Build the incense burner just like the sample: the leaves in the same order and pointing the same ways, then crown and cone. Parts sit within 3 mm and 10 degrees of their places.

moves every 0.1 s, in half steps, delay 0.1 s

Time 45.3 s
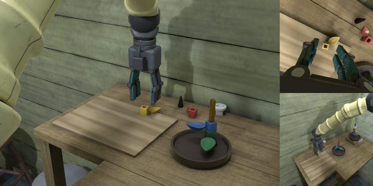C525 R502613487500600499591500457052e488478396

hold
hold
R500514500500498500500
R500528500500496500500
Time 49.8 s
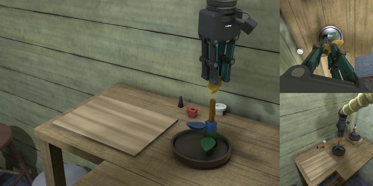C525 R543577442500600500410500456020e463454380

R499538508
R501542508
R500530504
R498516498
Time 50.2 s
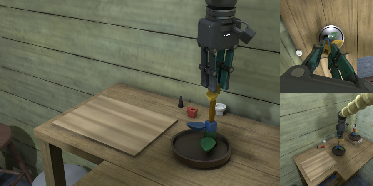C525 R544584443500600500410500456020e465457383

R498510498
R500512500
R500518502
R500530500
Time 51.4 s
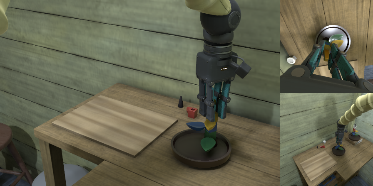C525 R544602443500600500410500456020e472464389

hold
R500500500500500500532
hold
hold
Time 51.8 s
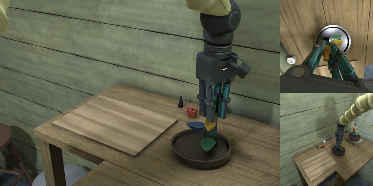C525 R544602443500600500410500456027e472464389

hold
R498498500
hold
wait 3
R500480500e499490490
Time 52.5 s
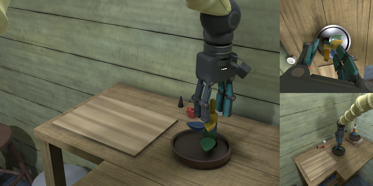C525 R544602443500600500410500456052e471464389

R500456500e490480481
R499428504500496500500e479472476
R496416517500492500500e475474477
R492434549500484500500e485492494
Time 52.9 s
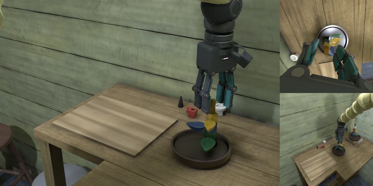C525 R544593443500600500410500455052e469460386

R488464580500478500500e498516516
R488500596498476500500e510534535
R488524598500476500500
R487548590500474500500
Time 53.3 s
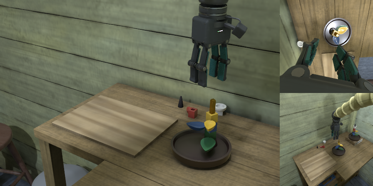C525 R542584458500600500418500443052e468462388

R487564578502474500500
R488578570502476500500
R491582562502476500500
R492582551502476500500
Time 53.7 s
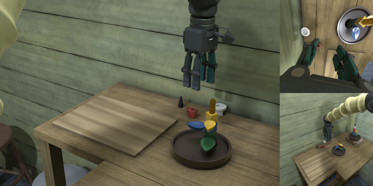C525 R539597476500600499430500429052e473475399

R493578543502478500500
R497562527502486500500
R498542514502492500500
R499520504
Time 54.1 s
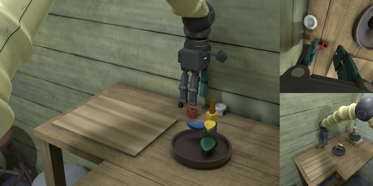C525 R538613485500600499442499419052e479487406

hold
hold
hold
R500516500500498500500
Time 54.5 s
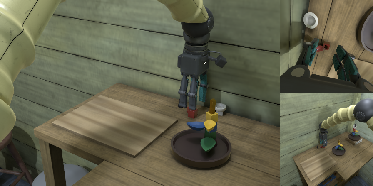C525 R538616486500600500443500418052e479489407

R500530500
R500534500500498500500
R500524500
R500512500
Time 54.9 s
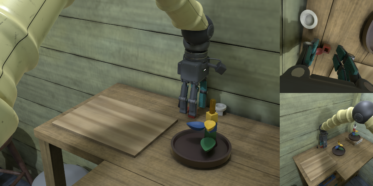C525 R538622486500600500444500417052e480491408

R500504500
hold
hold
hold
hold
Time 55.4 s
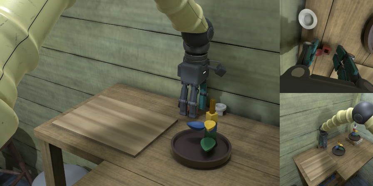C525 R538623486500600500444500417052e481492409

R500500500500500500460
hold
hold
hold
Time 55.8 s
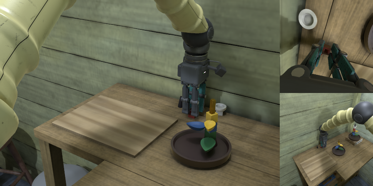C525 R538623486500600500444500417020e481492409

hold
hold
R498488500
R498468500
R501440492500490500500
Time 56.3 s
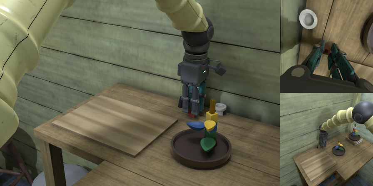C525 R538621486500600500444500417020e481492409

R504416479500474500500
R506404465500460500500
R508406451500452500500
R509414438498448500500
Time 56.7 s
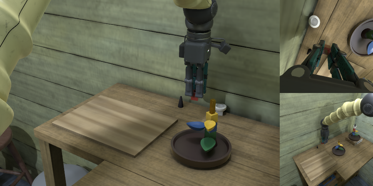C525 R539603480500600501464501407020e480480401

R510418432498448500500
R509422426498448502500
R512428420498446500500
R514438414498446500500
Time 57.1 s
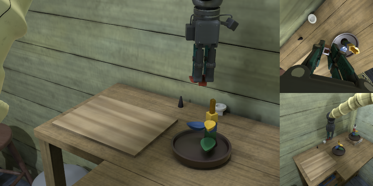C525 R541586465500600501502501400020e484464384

R515452408498448500500
R514468414498454500500
R510486432498466500500
R505496459498480500500
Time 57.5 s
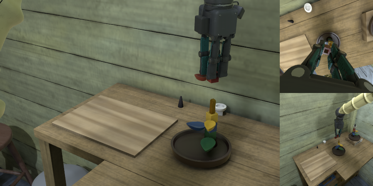C525 R544577447500600501538501407020e490452364

R502500484498492500500
hold
hold
hold
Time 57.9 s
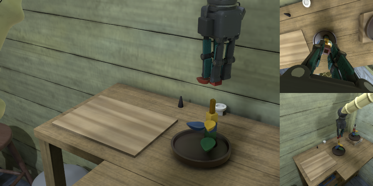C525 R544577443500600500543500410020e492450359

R498522500500498500500e514508502
R496542499e518514512
R496544499
R498532500
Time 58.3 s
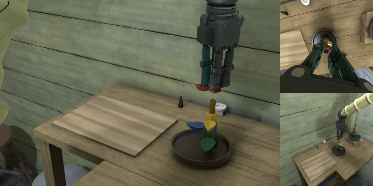C525 R544583443500600500544500410020e494451361

R498518498
R500512500
R500512500
R498518500
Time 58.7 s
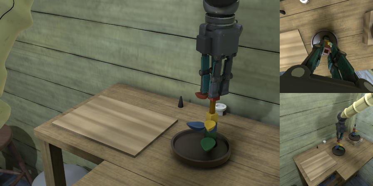C525 R544587443500600500544500410020e495453363

R498530500
R500542500
R500536500
R500522500
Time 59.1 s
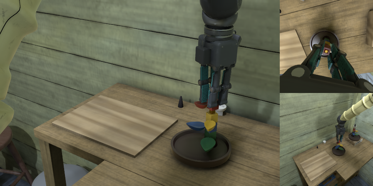C525 R543594443500600500544500410020e497456366

R500510500
hold
hold
R500500500500500500540
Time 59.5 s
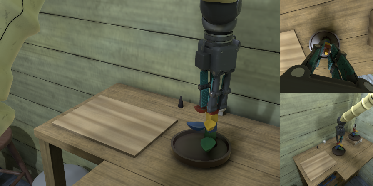C525 R543596443500600500544500410020e497457367

R500500500500500500540
R500500500500500500539
hold
hold
